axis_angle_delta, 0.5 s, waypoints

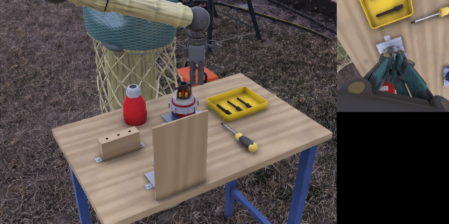R 629 -118 169, 1 0 -100, 78 -63 1, 7. Base. Camera 1723 -943 913, -71 45 -54, 55 84 -2

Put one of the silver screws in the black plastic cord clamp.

position: 0.3 -0.2 0.2; rotation: 0.00 0.01 -1.00 7.1; gripper: 0.0
base: 0.0 0.0 0.0
